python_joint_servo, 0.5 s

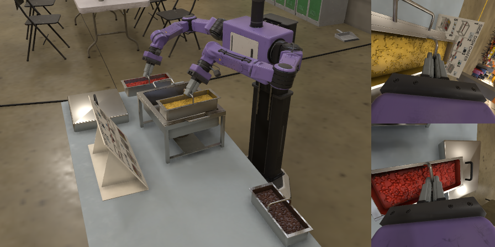R joints 139 100 40 125 54 72 -68, 486 -374 187, 52 14 -84, 84 -23 49, 7. L joints 96 40 94 117 21 107 126, 554 104 292, 68 6 -73, 73 -14 67, 7. Torso joints 734. Base. Camera 1472 1359 1092, -50 -69 -52, -81 59 -2
right.servo_j([2.419, 1.745, 0.699, 2.184, 0.948, 1.253, -1.195])
right.gripper.move(0.007)
left.servo_j([1.671, 0.706, 1.635, 2.046, 0.365, 1.861, 2.195])
left.gripper.move(0.007)
torso.move(0.734)
base.move(0.000, 0.000, 0.000)

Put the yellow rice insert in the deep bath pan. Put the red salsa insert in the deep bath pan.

right.servo_j([2.419, 1.761, 0.712, 2.196, 0.939, 1.269, -1.202])
right.gripper.move(0.000)
left.servo_j([1.661, 0.713, 1.627, 2.064, 0.349, 1.857, 2.212])
left.gripper.move(0.000)
